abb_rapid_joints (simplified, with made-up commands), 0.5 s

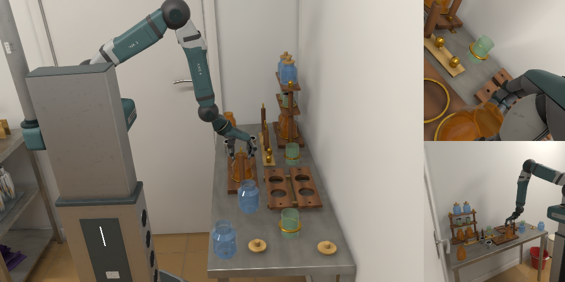R joints 79 54 120 -30 2, 171 -472 120, 2 1 -100, 17 -99 0, 44, tips 15 17 124, 24 77 125, 7 75 125. Torso joints 781. Base. Camera -1188 -505 847, 90 9 -43, 6 -99 -9
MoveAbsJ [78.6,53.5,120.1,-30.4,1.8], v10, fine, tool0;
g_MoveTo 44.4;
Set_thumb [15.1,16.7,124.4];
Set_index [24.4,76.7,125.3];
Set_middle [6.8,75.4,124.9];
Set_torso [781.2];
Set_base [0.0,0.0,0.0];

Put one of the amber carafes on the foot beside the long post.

MoveAbsJ [78.7,52.8,120.5,-30.1,1.8], v10, fine, tool0;
g_MoveTo 52.0;
Set_thumb [15.0,11.8,124.5];
Set_index [24.4,81.1,125.4];
Set_middle [6.4,79.9,125.0];
Set_base [0.1,0.0,0.0];
